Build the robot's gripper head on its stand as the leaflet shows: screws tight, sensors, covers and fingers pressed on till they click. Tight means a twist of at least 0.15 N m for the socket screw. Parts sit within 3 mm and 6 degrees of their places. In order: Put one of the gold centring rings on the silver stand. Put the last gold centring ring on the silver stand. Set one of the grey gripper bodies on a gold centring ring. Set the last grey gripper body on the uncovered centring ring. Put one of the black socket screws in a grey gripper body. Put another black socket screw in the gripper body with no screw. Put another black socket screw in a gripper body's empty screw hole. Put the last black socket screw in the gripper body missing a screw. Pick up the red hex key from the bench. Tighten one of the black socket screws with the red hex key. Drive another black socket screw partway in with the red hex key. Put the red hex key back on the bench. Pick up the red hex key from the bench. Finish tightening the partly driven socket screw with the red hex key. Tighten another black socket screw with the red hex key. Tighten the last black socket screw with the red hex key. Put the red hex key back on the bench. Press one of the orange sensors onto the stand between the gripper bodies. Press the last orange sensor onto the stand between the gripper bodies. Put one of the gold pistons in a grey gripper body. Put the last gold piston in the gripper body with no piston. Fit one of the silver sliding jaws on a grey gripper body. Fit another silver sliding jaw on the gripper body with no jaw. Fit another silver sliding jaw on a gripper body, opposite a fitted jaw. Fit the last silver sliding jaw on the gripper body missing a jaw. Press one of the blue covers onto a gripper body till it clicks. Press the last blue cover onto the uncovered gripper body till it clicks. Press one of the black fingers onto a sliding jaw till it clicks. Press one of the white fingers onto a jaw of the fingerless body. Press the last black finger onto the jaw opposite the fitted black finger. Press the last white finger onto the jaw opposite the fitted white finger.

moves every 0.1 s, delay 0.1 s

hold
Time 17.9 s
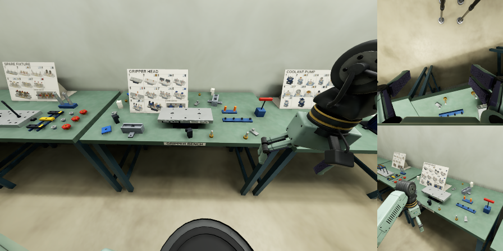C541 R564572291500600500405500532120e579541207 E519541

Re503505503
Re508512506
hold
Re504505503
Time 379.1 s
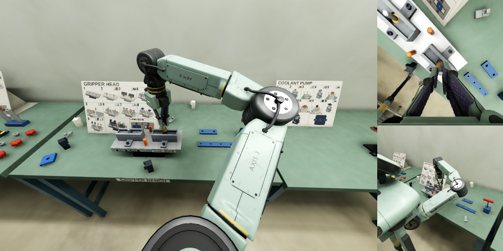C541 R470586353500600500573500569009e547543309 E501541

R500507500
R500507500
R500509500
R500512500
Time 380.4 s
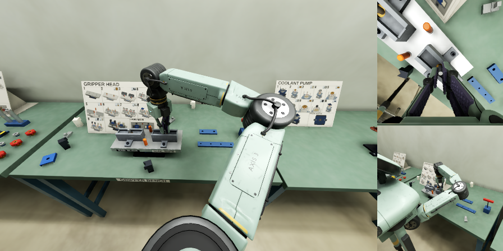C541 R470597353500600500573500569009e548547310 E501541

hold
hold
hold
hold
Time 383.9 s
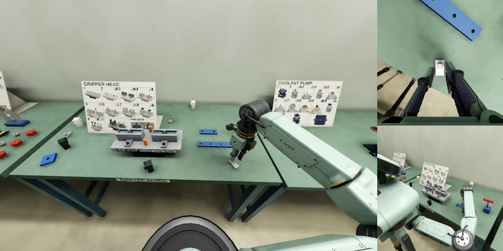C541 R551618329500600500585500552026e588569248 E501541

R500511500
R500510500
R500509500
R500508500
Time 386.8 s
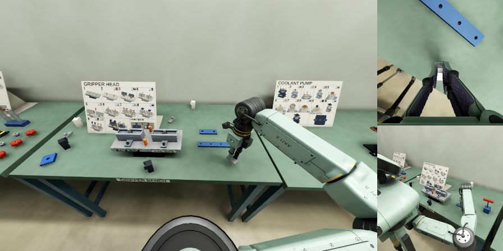C541 R546615331500600500582500557011e588567252 E501541

R456481512500487500500
R453479513500485500500e487479537
R453479512500485501500e483471534
R455479512500486501500
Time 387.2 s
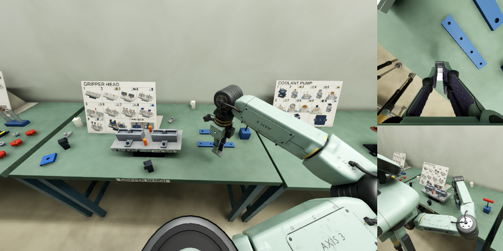C541 R528607336501600500569500572011e583560266 E501541

R454479512500486501500
R455480512500486500500
R454480512500485500500
R453479512501485500500
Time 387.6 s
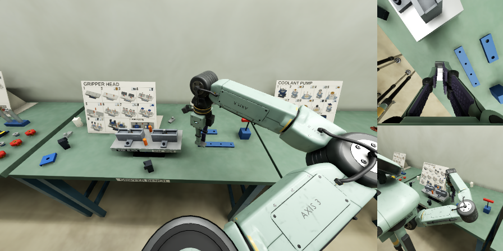C541 R508598341500600499553500585011e575551282 E501541

R454481513501486501500
R453483513500485501500
R452486512500485500500
R451489512500485500500
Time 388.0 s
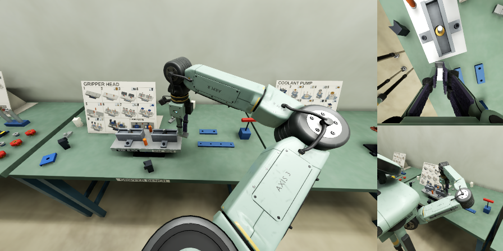C541 R488590346500600500532500595011e562546298 E501541

R452493513501485501500
R457497512501487501500
R465499509501489500500
R475501506500492500500
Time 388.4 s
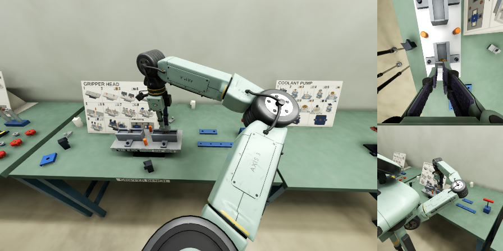C541 R466587352500600500509500600011e543544313 E501541

R486501504500495501500
R494500502
hold
hold
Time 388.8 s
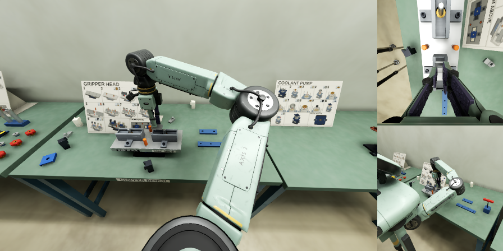C541 R460587354500600499503501600011e540545315 E501541

hold
R500503500
R500505500500501500500
R500506500
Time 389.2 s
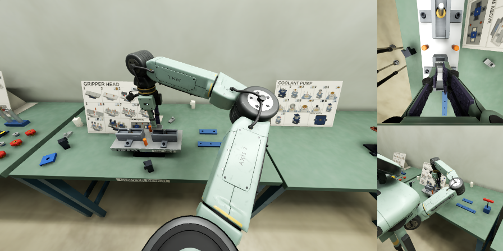C541 R460588354500600500503500600011e540545315 E501541

R500507500
R500509500
R500509500
R500509499
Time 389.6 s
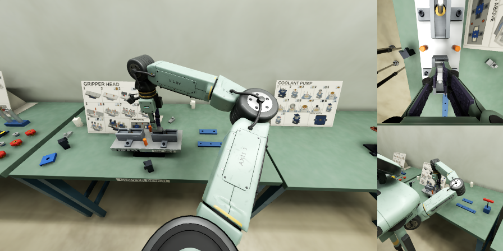C541 R460591354500600500504500600011e540546315 E501541

R500508499
R500509500
R500510500
R500506500
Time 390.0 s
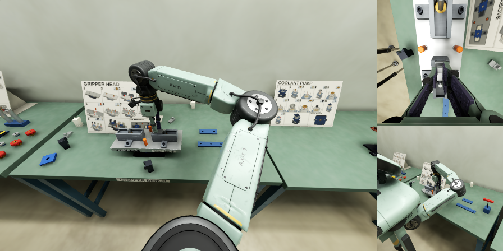C541 R460595354500600500504500600011e541548315 E501541

hold
R500501500
hold
R500501500500500500511
hold
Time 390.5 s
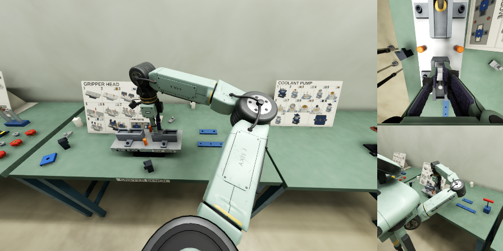C541 R460596354500600500504500600011e541549316 E501541

hold
hold
R500498500
R500489500
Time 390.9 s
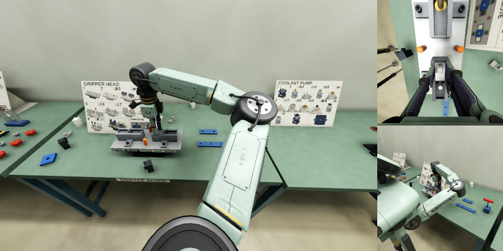C541 R460596354500600500504500600022e541549315 E501541

R500478500
R500465500
R500457500
R500454500
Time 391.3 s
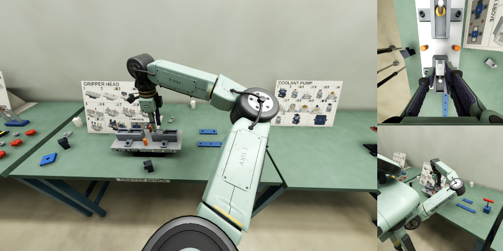C541 R460587354499600500504500600022e540545315 E501541

R500454500
R500453500
R500455500500500499500
R500465500
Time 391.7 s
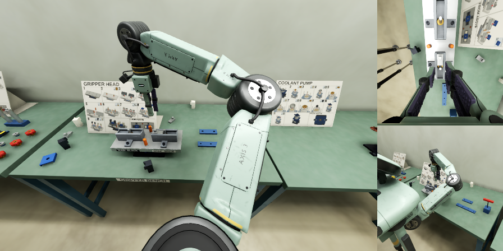C541 R460565353499600500504500600022e534534312 E501541

R500475500
R500488500
hold
hold
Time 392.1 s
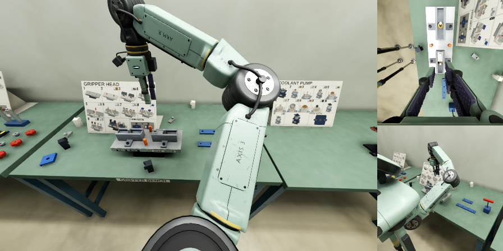C541 R460556353500600500504500600022e532531311 E501541

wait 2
B500501500
B501503500
B502507500
B504511500
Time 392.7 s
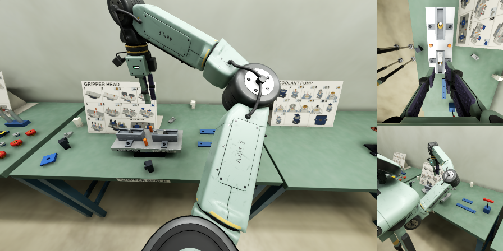C541 R460556353500600500504500600022e531531311 E501541

B505514500
B506517500
B507521500
B509524500
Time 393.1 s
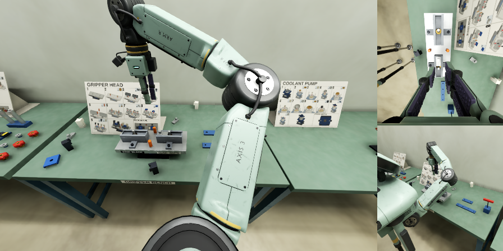C541 R460556353500600500504500600022e531531311 E501541

B510527500
B510529500
B511532500
B512535500
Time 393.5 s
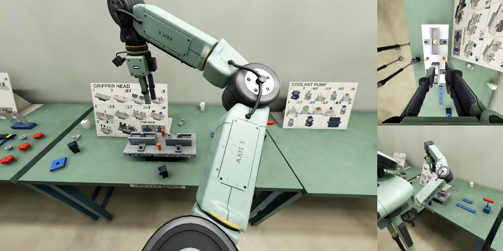C541 R460556353500600500504500600022e533531310 E501541

B513537500
B514539500
B514541500
B514542501
